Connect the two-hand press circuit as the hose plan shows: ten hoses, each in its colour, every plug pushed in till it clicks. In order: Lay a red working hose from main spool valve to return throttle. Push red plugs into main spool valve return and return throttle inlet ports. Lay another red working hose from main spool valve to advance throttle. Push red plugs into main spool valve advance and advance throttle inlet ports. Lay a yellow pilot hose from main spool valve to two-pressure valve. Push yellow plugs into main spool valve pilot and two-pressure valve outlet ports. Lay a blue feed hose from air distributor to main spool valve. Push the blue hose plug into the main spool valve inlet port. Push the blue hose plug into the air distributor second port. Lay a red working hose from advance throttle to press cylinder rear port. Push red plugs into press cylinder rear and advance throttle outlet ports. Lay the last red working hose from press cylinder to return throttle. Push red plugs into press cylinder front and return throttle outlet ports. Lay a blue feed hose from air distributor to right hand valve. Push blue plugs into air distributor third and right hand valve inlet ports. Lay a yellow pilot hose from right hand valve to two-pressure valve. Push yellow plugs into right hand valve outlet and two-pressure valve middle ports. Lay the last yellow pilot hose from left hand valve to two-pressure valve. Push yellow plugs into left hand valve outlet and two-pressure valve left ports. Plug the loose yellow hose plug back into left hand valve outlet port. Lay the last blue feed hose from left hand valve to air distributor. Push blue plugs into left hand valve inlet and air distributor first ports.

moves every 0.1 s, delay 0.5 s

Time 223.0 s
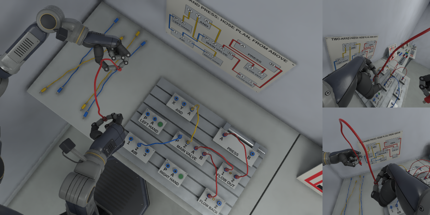C578 R457704285467569565590501544003t517534606i518558608m506545564r490543557l478542552e434740213 L467703323536561429408509461002t518466606i519442608m506455563r489457556l478458551e363707313

hold
hold
R500499499
B502498494
B506495485
B510492474
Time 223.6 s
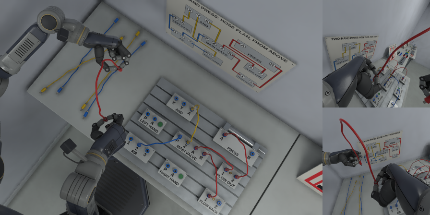C578 R457704285467569565590501544003t517534606i518558608m506545564r490543557l478542552e434741213 L467704323536561429408509461002t518466606i519442608m506455563r489457556l478458551e363707313

B514489464
B517486455
B520483446
B523480439
B525478433
B527477428
B528476424
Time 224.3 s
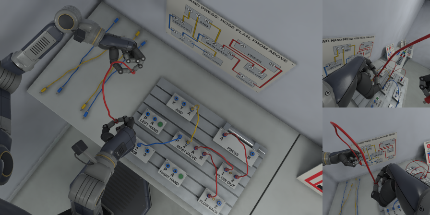C578 R471704283474569568594501535003t517534606i518558608m506545564r490543557l478542552e443740213 L484704320530561426405509470002t518466606i519442608m506455563r489457556l478458551e384707320

B528475423
B528475423
B528475424
B527476427
B525478431
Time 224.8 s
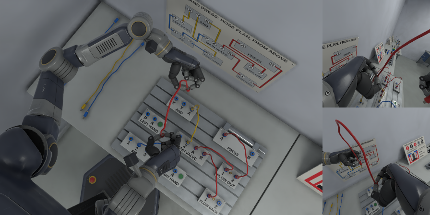C578 R508704269491569572599501510003t517534606i518558608m506545564r490543557l478542552e464740209 L530704302510561421401509495002t518466606i519442608m506455563r489457556l478458551e435707328

B523480436
B521482443
B518485452
B515488461
B511491471
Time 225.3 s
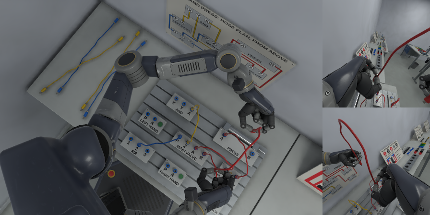C578 R544704242513569572598502481003t517534606i518558608m506545564r490543557l478542552e484740198 L575704267487561422403509524002t518466606i519442608m506455563r489457556l478458551e490707320

B507494481
B504497491
hold
hold
hold
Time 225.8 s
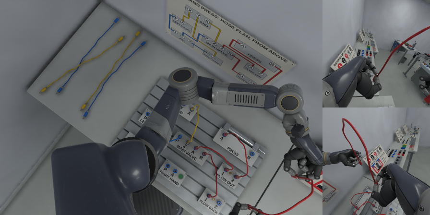C578 R563704220526569568593502463003t517534606i518558608m506545564r490543557l478542552e494740189 L598704238472561426410509542002t518466606i519442608m506455563r489457556l478458551e522708308

L500500498
hold
hold
hold
hold
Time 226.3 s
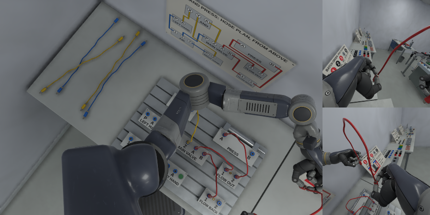C578 R565704217528569567592501461003t517534606i518558608m506545564r490543557l478542552e495740188 L600703235470561426411509544002t518466606i519442608m506455563r489457556l478458551e525708307

hold
R500511499 L500511503
R502524498 L502523507500499501500
R502533498 L504532510
R502539499 L504538513500499501500e493515496
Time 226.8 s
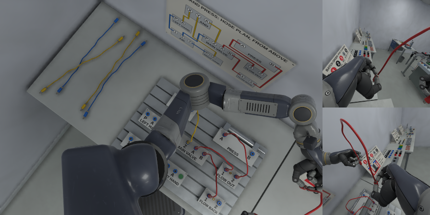C578 R565704217528569567592501461003t517534606i518558608m506545564r490543557l478542552e496740188 L600704235470561426411509544002t518466606i519442608m506455563r489457556l478458551e525708306

R503544499500499500500 L504542515500499502500e493515495
R502547499 L504544516t501496498e495515493
R501547498499500499500 L505546516500500501500e497514492
R500547497t500506497i501494497r500500499 L505546516500499501500t501495498i500505497e499512492
R497548497t500504498i501496498 L503545516500499501500t501494498e500510492
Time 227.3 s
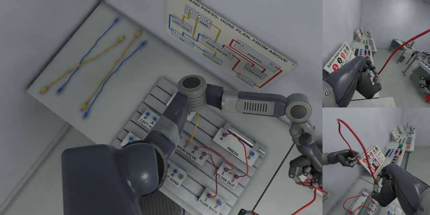C578 R566715217528569567592501461003t517534606i518558608m506545564r490543557l478542552e494750170 L602715239470560426410508543002t518466606i519442608m506455563r489457556l478458551e522714305

R495548497 L501545516t501493497i501506496
R493547496500499500500e504492460 L498545515500499501500t501492496i501507496
R491546495e498492469 L495545515t501491495i502508495m500500499
R490546494 L490545515501499501500t501490495i502509495l500500499
R488545495 L486543513500499501500
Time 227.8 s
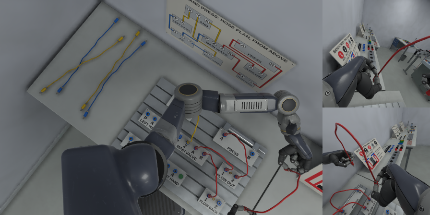C578 R567742217528569567592500461002t517534606i518558608m506545564r490543557l478542552e497754135 L605740248470559425409506541002t518466607i518443608m506455563r489457556l478458551e520721301

R489542495 L485540511500500501500t500492496i501508496
R491537495 L485536509501500502500t500495497i500505497
R493532496499499500500 L488531507t500496498i500504498
R495527497e504498497 L491526505500499501500m500500501l501500501
R497521497 L495521502
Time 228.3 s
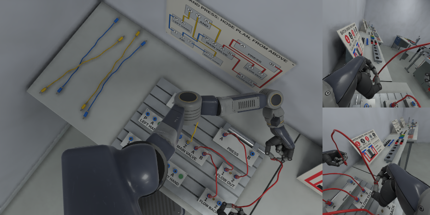C578 R563768215527569567593500462003t517534606i519558608m506545564r490543556l478542552e498749117 L602766257470558424408505540002t519466607i519443608m506455563r489457556l478458551e519728296

R498515498 L497516500500499501500
R499508498 L499508499
hold
hold
hold
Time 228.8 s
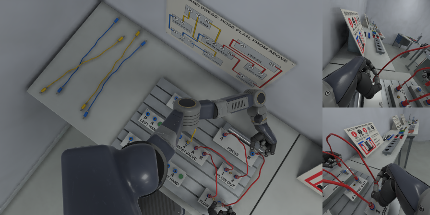C578 R560787213527570567593500463003t517534606i519558608m506545564r490543556l478542552e499748114 L596784262469556423408502539002t518466607i518443608m506455563r489457556l478458551e521730291

hold
hold
hold
R499499500 L499498499
R499499501
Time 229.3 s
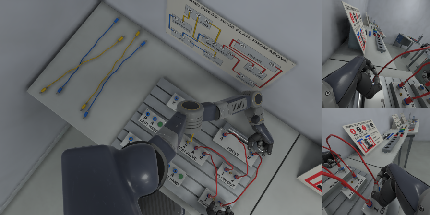C578 R559790213527570566593500463003t517534606i519558608m506545564r490543556l478542552e499748114 L596788262469556423408502538002t518466607i518443608m506455563r489457556l478458551e522730290

hold
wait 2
R500502500 L499502498
R500505500 L500505496
R500506500 L500506497
R499506500 L500506499
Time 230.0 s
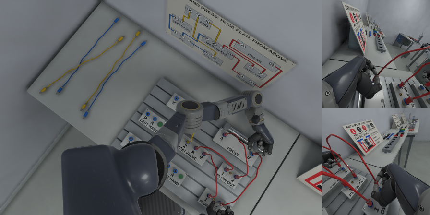C578 R559790213527570566593500463003t517534606i519558608m506545564r490543556l478542552e499748114 L596787262469556423408502538002t518466607i518443608m506455563r489457556l478458551e522730291

R499504499 L499503499504500498500
R499503498 L499500500508500497500e486503510
Rt501505498i501494497 L498500500509500496500
R499502498t501506498 L498500500509500496500
Rt500507497i501493496m500500499l501500499 Lt499495497
Rt500508497i501492496 Lt499494496i501505497
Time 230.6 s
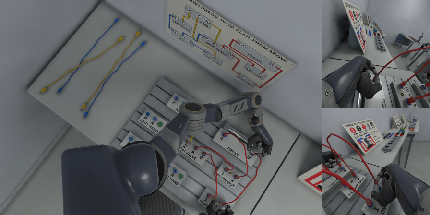C578 R560792213527570567593500463002t518534606i519558608m506545564r490543556l478542552e499748115 L596790261469557424408502539002t519466607i518443608m506455563r489457556l478458551e523730289

Rt500509496i501491495 Lt499495497i501504498
Lt500494497i501505497
Lt500493497i501506497
Lt500492496i501507496m500500499
Lt500491496i501508496
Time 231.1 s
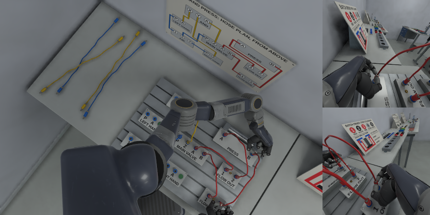C578 R560793213527570567593500463002t518534606i519558608m506545563r490543556l478542551e499748115 L596791261473568432408502539002t518466607i518443608m506455563r489457556l478458551e517732293

Lt500490495i502509495
Rt501512494i502488493
R499499499t502519489i504482488m500499501r500500501l500500501
R499497499t503524485i505478484
R499495499t503522486i505479485r499500500
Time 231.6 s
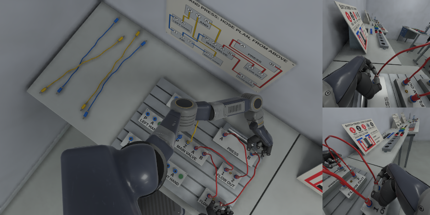C578 R560793213527570567593500463002t518534606i518558608m506545563r490543556l479542551e499748115 L596791261473568432408502539002t518466606i518442608m506455563r489457556l478458551e517732293

R499495499t502518489i504482488m500501499r499501498l500500499
R499496499t501514492i503485491m500501498l500501498
Rt500511494i502488493
hold
Rl500499501
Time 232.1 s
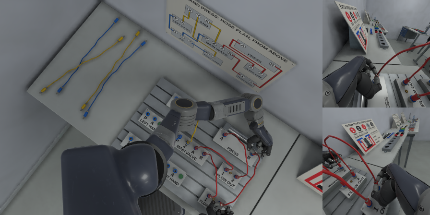C578 R560792213527570566593500463001t518535606i518558608m506544564r490543557l478542552e499748114 L596791262472568432408501539002t518466606i519442608m506455562r489457556l478458551e517732293

hold
hold
hold
R499501499
R499503498
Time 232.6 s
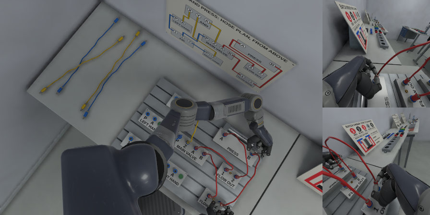C578 R560791213527570566593500463002t518535606i518558608m506545562r490544555l478542550e499748114 L596791262472568432408501539002t518466606i519442608m506455562r489457556l478458551e517732293

R499503498
R499503499
R499505499
R499507500
hold
R499503499t501514493i503486491m500500501r500499501l501500500 Lt500493497i501506497l500500499
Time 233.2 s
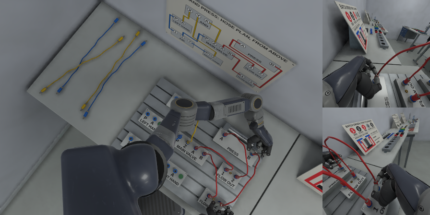C578 R560792212527570566593500463002t518535606i518558609m506545562r489544555l477542551e499748114 L596791262472568432408501539002t518466606i519442608m506455562r489457556l478458551e517732293

Rt502517491i504483489 Lt500496498i500504498
Rt502519489i504481487 Lt500495498
Rt502521487i505480485 Lt500494497i501506497
Rt502523485i505478484 Lt500493497
Rt502524484i505477483 Lt500492496i501507496
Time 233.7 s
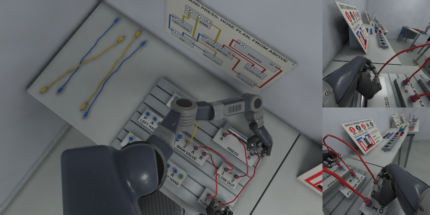C578 R559794212527570567593500463002t518535606i518558608m506545562r489544555l477542551e499748114 L596791261473568432408502539002t518466606i519442608m506455562r489457556l478458551e517732293

Lt500493497
Ri505477482 Lt500492496
Li502508496
Lt501485492i503514492m500501501r500500501l501500501
L499501500t503477485i505521485
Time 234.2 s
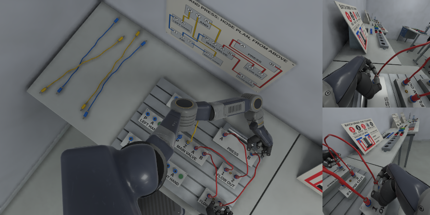C578 R560794212527570567593500463002t518535606i518558608m506545563r490543556l478542551e499748114 L596791261473568432408502539002t518466606i519442608m506455562r489457556l478458550e517732293

R499503500 L499503500t503476484i505522483m500500501
R499505500 L499504500501500500500t503475483i505523483r500500499
R499506500 L499504500
L499505500m500500499
R499504500
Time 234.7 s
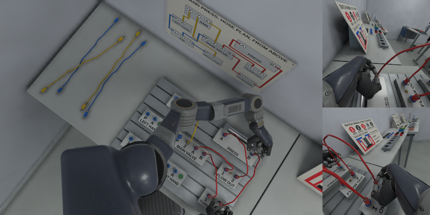C578 R559794212527570567593500463002t518535606i519558608m506545563r490543556l478542551e499748114 L596791261473568432408502539002t518466606i519442608m506455563r490457556l478458551e517732293

hold
hold
hold
hold
hold
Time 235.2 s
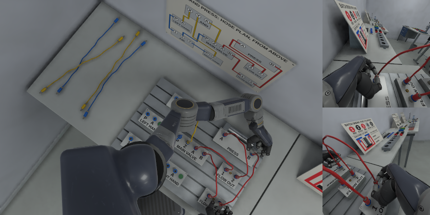C578 R559794212527569567593499463002t518535606i519558608m506545563r490543556l478542551e499748115 L596792262473568432408501539002t519466607i519443608m506455563r490457556l478458551e518732292

R499503500t501513493i502487492 L499500499t501486492i502512493
R499502500t501500500i500499500 L499499499t499500500i500501500
R500498500t500498500i499502500 L499498500t500502500i500499500
R500494499t500497501i498503500 Lt500503500i500497500
R499494499t500495502i499504500 L499499499t501505501i500495500
Rt500496500i499505500m500499503r500499502l500499501 Lt500504500i499494500m500501503r500501502l500501501
Rt500498499m500499506r500497503l501497503 Lt499502500m500501507r500500504l500500503
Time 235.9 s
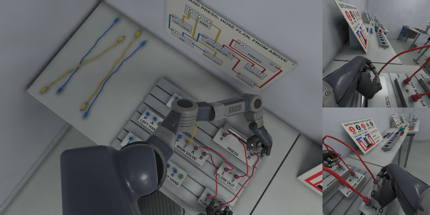C578 R559795212527570567593500463002t518535606i521558608m506545563r490543556l478542551e499748115 L596792262473568432408501539002t519466607i519443608m506455562r490457556l478458551e517732293

Rt499500499i499502499r500498506l500499504 Lt499500499m500502507r500501504l500501504
Rm500500506r500499504l501499503 Lm500501507
Rm500500506r500500503l500501504 Lm500500505r500503504l501503504
R499498500t500504500i500496500m500499505r500500505l501499505 L499498499t499495500i500505500m500499504r500502506l501502505
R500489501t500505500i500495500 L498491498
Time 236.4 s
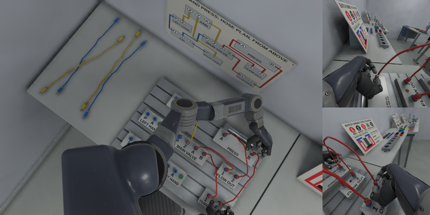C578 R559793212527570566593500463010t518530607i518563609m506545564r490542557l478541551e499748114 L596792262473568432408501539009t519471607i518437608m506456564r490458557l478459552e517732293

R501481502e502500500 L497485496i501506500
R501486501i501495500 L498488497500500501500t500498500i501506500
R500495500t500501500i501495500 Li501506500
Rt500501500i501495500 Lt500498500i500506500
R500500499t500502500i500495500 L499500499t500497499i500505499
